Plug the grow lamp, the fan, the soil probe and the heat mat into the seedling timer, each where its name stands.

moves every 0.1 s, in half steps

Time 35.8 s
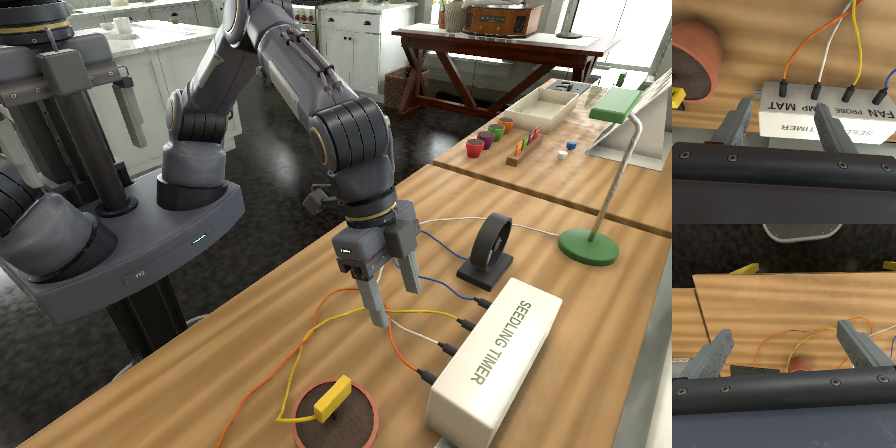C535 R427551351500600500560500580110e349496355 L518599337526594477566500575066e468523418

hold
hold
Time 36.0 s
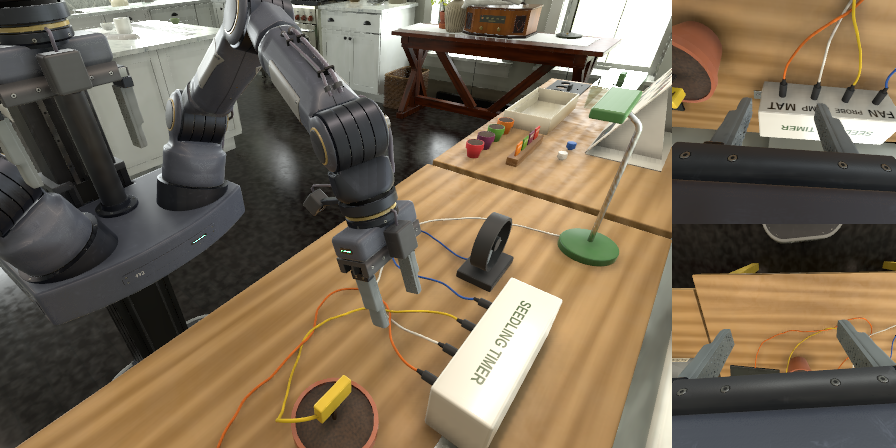C535 R427551351500600500560500580110e349496355 L518599337525594477566500575066e469524418

hold
hold
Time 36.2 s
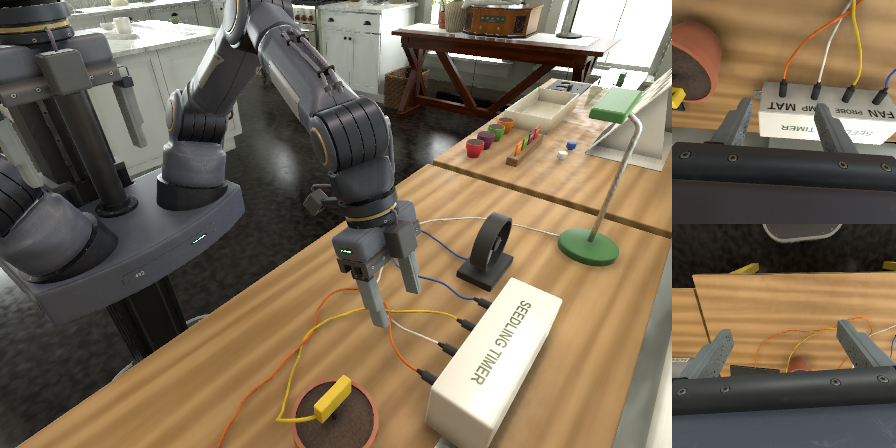C535 R427551351500600500560500580110e349496355 L518599337525594477566500575066e469524418

hold
hold
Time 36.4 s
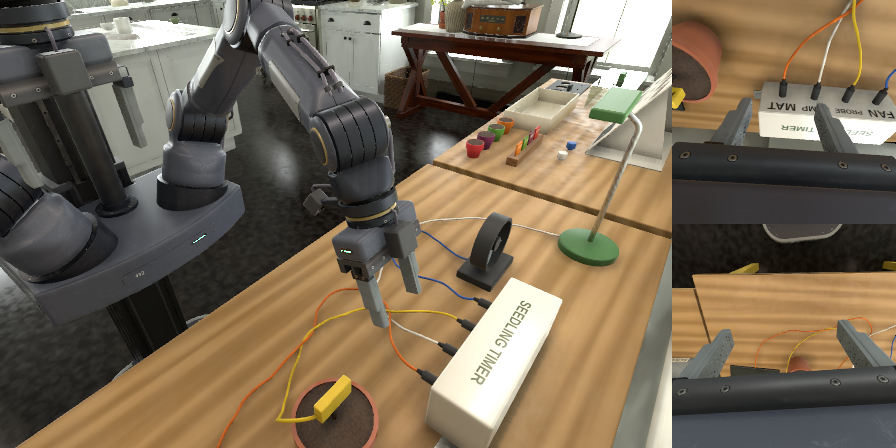C535 R427551351500600500560500580110e349496355 L518600337525594477566500575066e469524418

done
